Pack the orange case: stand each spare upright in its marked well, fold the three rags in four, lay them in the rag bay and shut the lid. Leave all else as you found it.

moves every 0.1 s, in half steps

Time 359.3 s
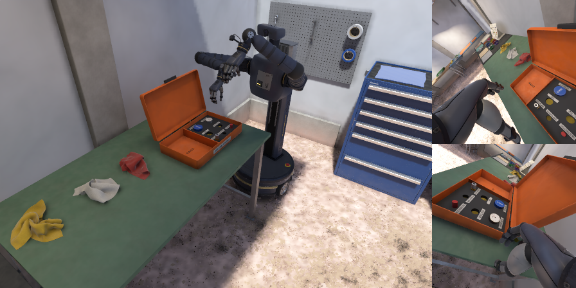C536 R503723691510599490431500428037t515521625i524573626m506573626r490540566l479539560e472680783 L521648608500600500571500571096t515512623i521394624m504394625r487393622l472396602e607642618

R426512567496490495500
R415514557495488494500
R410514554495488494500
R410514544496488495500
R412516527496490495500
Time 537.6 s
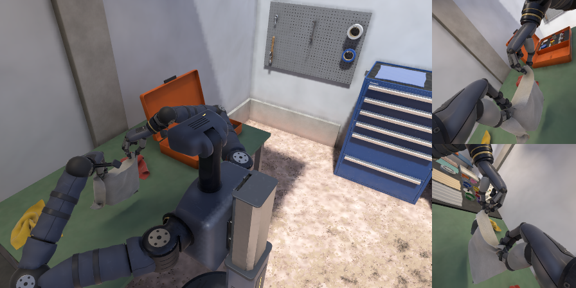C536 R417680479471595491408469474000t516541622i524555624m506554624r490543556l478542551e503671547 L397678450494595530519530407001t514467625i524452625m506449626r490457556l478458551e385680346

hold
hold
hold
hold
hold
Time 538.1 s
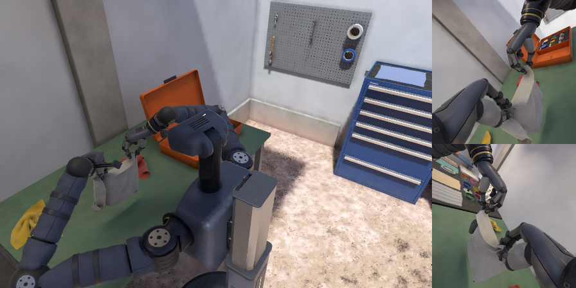C536 R417680480471595491408469474000t516541622i524555624m506554624r490543556l478542551e503671547 L397678450493595530518531407001t514467625i524452625m506449626r490457556l478458551e385680346

hold
hold
hold
hold
hold
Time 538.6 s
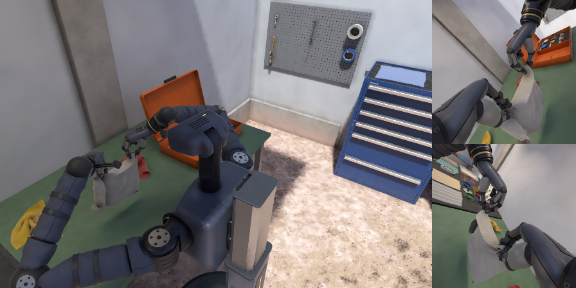C536 R417680480471595491408469474000t516541622i524555624m506554624r490543556l478542551e503671547 L397678450493595530518531407001t514467625i524452625m506449626r490457556l478458551e385680346

hold
hold
hold
hold
hold
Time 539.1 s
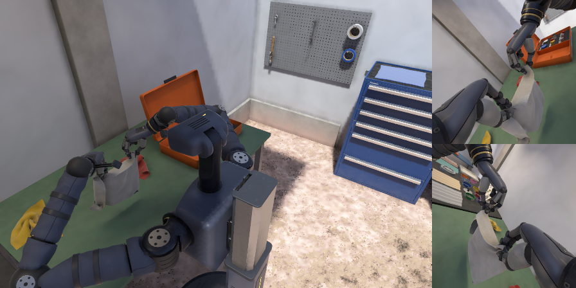C536 R417680480471595491408469474000t516541622i524555624m506554624r490543556l478542551e503671547 L397678450493595530518531407001t514467625i524452625m506449626r490457556l478458551e385680346

hold
hold
hold
hold
hold
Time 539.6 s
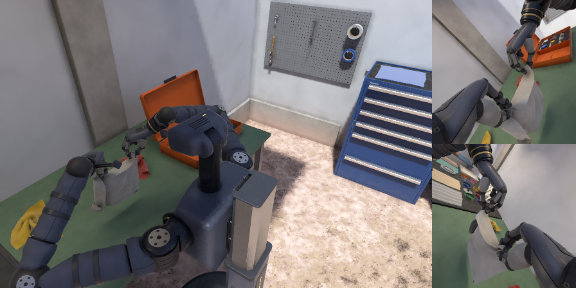C536 R417680480471595491408469474000t516541622i524555624m506554624r490543556l478542551e503671547 L397678450493595530518531407001t514467625i524452625m506449626r490457556l478458551e385680346

hold
hold
hold
hold
hold
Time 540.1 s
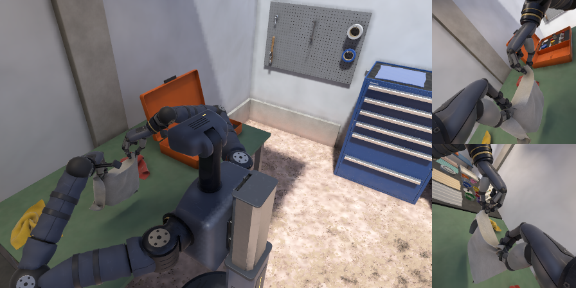C536 R417680480471595491408469474000t516541622i524555624m506554624r490543556l478542551e503671547 L397678450493595530518531407001t514467625i524452625m506449626r490457556l478458551e385680346

hold
hold
R494500505 L492500506
R484502512 L484502512
R471504522 L473504521
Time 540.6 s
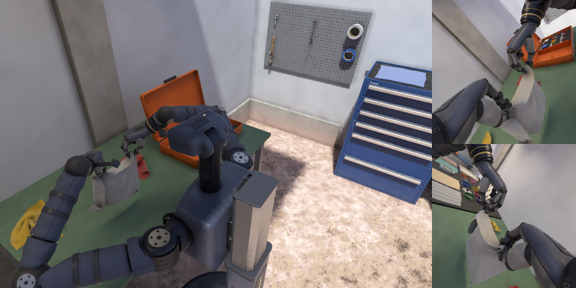C536 R415680481471595491408469474000t516541622i524555624m506554624r490543556l478542551e502671547 L395678451494595530518531407001t514467625i524452625m506449626r490457556l478458551e385680347

R464506528 L464506528
R457506533 L456506531500498500500
R456506534500502500500 L453504534
R454506535 L453504534
R454506535501502502500 L454506535500498500500
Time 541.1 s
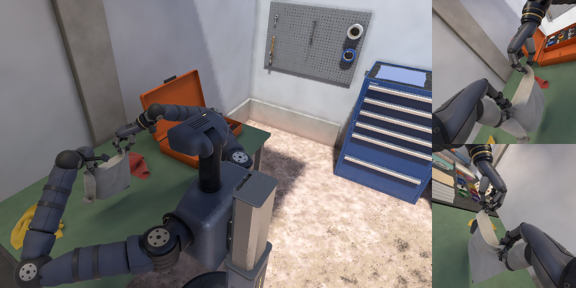C536 R403682490471595491408470475000t516541622i524555624m506554624r490543556l478542551e498674547 L383679460494595530519531407001t514467625i524452625m506449626r490457556l478458551e383682354

R453506534 L454506535
R453504534 L453504534
R456504534e482502493 L454504533
R456506534e482502493 L456504534503498500500
R456504534500502500500e478504491 L454504535
